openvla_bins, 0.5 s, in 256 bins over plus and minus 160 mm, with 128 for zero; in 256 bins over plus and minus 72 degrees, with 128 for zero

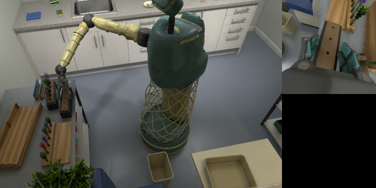R -622 31 1810, 13 99 4, -99 13 -10, 69. Base. Camera 1463, -2 -67 -74

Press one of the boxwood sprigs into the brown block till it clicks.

127 128 129 128 128 128 158 128 128 128
